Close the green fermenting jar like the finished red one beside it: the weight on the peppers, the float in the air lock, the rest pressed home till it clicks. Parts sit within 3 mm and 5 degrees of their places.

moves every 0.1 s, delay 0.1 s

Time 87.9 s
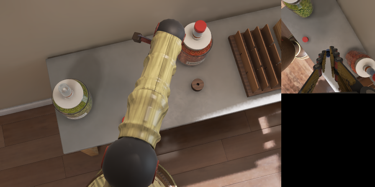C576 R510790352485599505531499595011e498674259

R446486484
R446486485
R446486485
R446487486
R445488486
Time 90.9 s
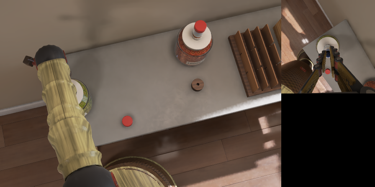C576 R432789334485599505530500595011e480671245

R500517499
R501520499
R502519499
R502513499
R501506499
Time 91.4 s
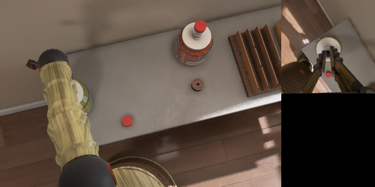C576 R432799334484599504530501595011e478673250

R501501500
hold
hold
R501499499500500500513
hold
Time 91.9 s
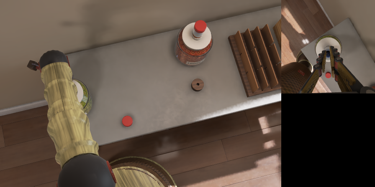C576 R432800334484599504530501595011e478673251

hold
hold
hold
hold
hold
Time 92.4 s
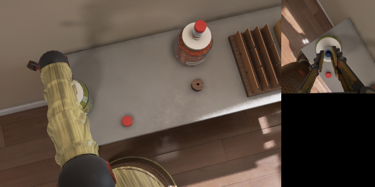C576 R432800334484599504530501595023e478673251

hold
hold
hold
R504487499
R510477497501500502540
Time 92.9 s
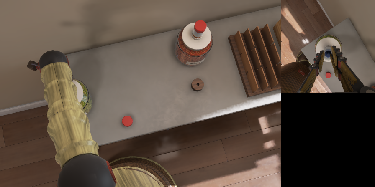C576 R432800334484599504530501595023e478673251

R525478491502500506540
R540489484503500510540
R545501484504500514540
R541509486504500517540
R536516487504500517539
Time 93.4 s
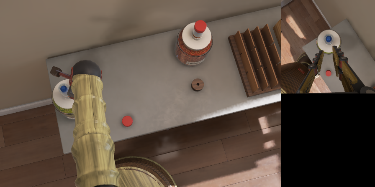C576 R448794328468594510530500595032e486671237

R533518489505500517500
R531520488505500517500
R531521488505500517500
R533525488505500516500
R535529488505501514500
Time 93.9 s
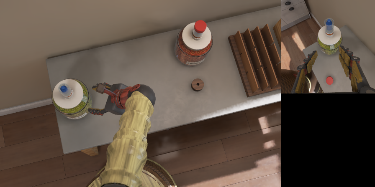C576 R465805322440578518530501595067e490675237

R536534487504501510500
R535537487502500506500
R534539488501500502500
R532540488
R529542488
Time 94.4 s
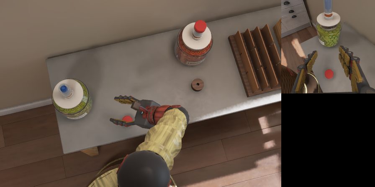C576 R484824316429567524532500595067e504686254

R526544489
R522546491
R518546493
R508538496
R500528498
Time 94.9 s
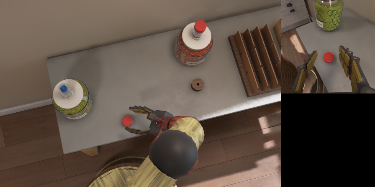C576 R496848311429567523532500595067e521701267

R497515499
R498505499500501498500
Re495502494
hold
hold
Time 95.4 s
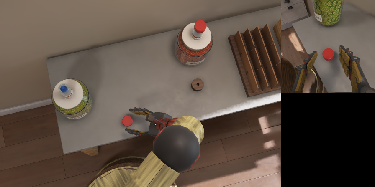C576 R495854312431568524532500595067e523707270

hold
hold
hold
hold
R498499498
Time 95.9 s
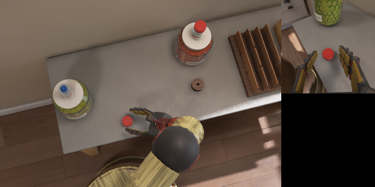C576 R495854312431568523532500595067e523707270

hold
hold
R500498499
hold
R498502500
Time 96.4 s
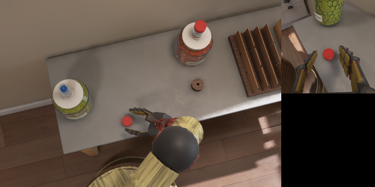C576 R495854311431568523532500595067e523707270

R495509501
R492515502
R492516502
R493513501501500500486
R495509500
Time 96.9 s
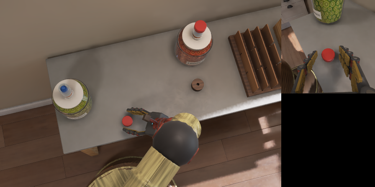C576 R492860313431568523532500595067e523712273

R498504500
R499501499
hold
hold
R499498499500500500460
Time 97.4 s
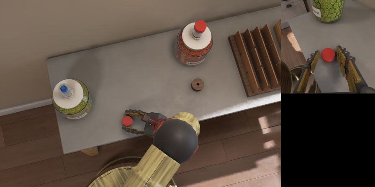C576 R491863313431568524532500595053e524714275

R499498499500500500460
R500498499500500500460
R500499499500500500460
R500499499500500500490
R500499499500500500490
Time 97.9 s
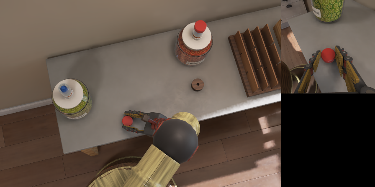C576 R491863313431568524532500595044e524714275

R500499499500500500490
hold
hold
hold
hold
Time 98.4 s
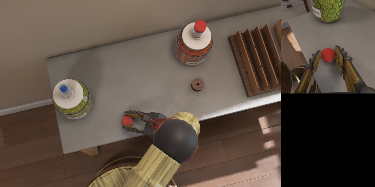C576 R491863313431568523532500595043e524714275

hold
R498485499e491489490
R497470499500501500500
R493456501500502499500
R488450502500503500500
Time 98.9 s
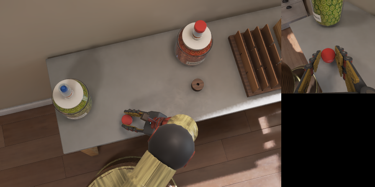C576 R490855313431568525534500594043e521709271

R483448504500504501500
R480449505500504501500
R478449507500504501500
R476450507500505502500
R473451507500506502500
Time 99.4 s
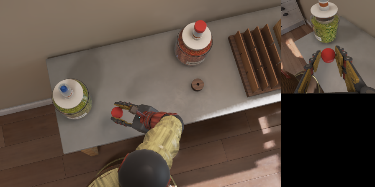C576 R481829317434569530541499591043e505690255

R471452508500506501500
R469454509500505501500
R468456510501505501500
R466458511501506501500
R465459511500506501500
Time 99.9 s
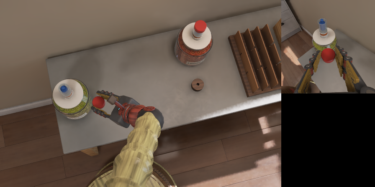C576 R465805322438569537551499586043e491678233

R462462512500505502500
R459466514501505502500
R455474515501504501500
R455483514501504501500
R464499512500503501500
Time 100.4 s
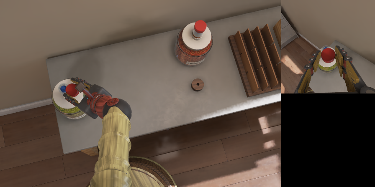C576 R443789329442569543559499581043e488674220

R476511508
R489515504
R497512501501501501500
R502506499
R502501499
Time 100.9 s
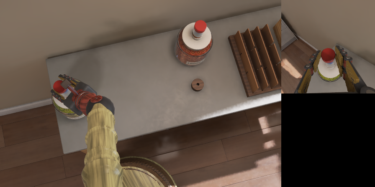C576 R434795332442568544561500579043e488675226

hold
hold
hold
hold
hold
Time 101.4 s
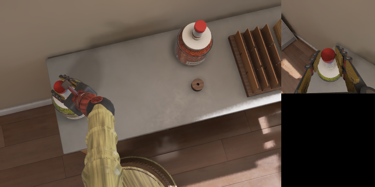C576 R434795332442568545561500579043e488676226

hold
hold
R502499500
hold
R502498500
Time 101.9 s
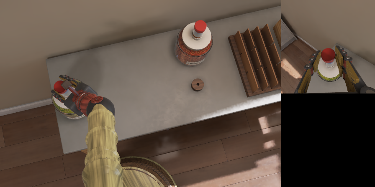C576 R434795332442568545561500579043e488676226

hold
hold
R503501500500500501500
R504503501
R504503501501500501500
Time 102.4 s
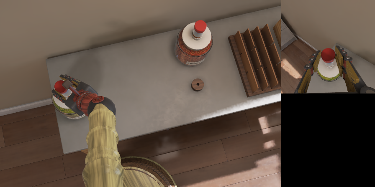C576 R435795332442568545561500579043e488676226

R502503500
R501503499
R501503499
R501503499
R501503499
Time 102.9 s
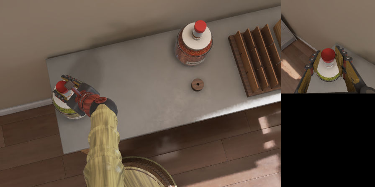C576 R435798333442567545561500579043e488677228

hold
hold
hold
R501503499
R502507499
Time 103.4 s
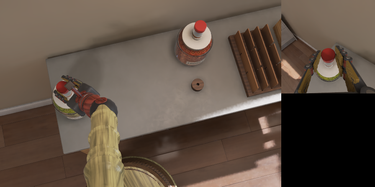C576 R435799333442567545561500579043e488678228

R502507499
R502507499499500499500
hold
hold
R501504499
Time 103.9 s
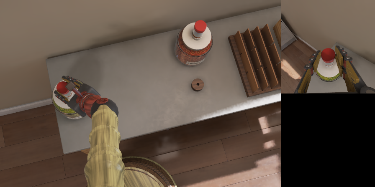C576 R436800333441567545561500579043e488679230

R501501499500500500516
hold
hold
hold
R501500500
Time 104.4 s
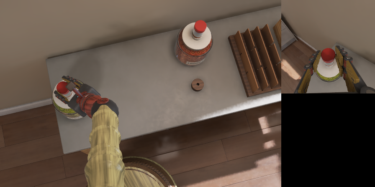C576 R436800332441567545561500579046e488679229

hold
hold
hold
R501498499
hold
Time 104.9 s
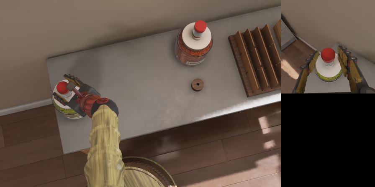C576 R436800333441567545561500579060e488679229

hold
R501506499502500503500
R501512498505500507500
R502515498507501509500
R502513499507501510500
